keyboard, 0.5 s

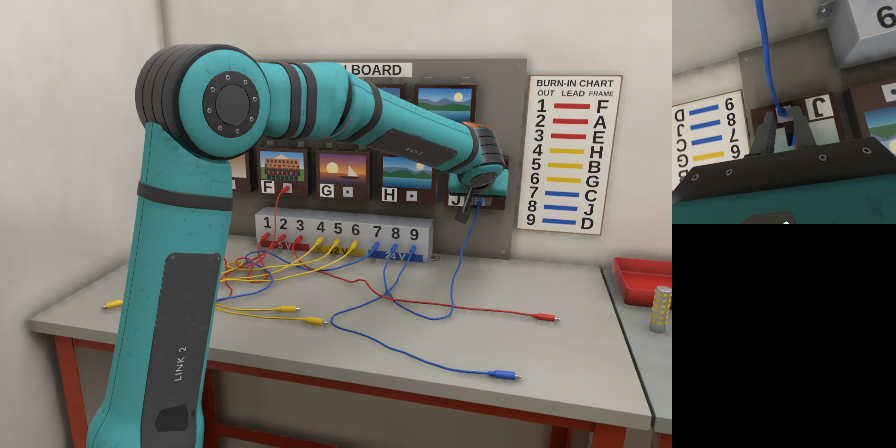R 302 324 1178, 25 57 79, -95 0 30, 24. Camera 1277, 0 30 95, 100 1 0

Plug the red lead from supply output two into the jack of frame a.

> a49 r24 s14 k1 q7
